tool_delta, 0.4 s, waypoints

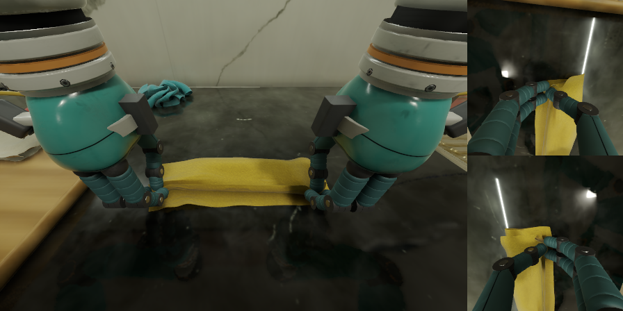R 118 179 128, 1 100 10, 1 9 -100, 0, tips 0 -6 143, 12 6 145, -12 6 145. L -111 178 129, 1 100 9, 0 -9 100, 0, tips 0 9 144, 12 -2 145, -12 -3 146. Base. Head 0 42. Camera 1052, 0 67 74, 100 0 0

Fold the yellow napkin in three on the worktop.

R500503499t500494501i500506500m500506500 L500497500500500500501t500502499i500491500m500493499 B500500500
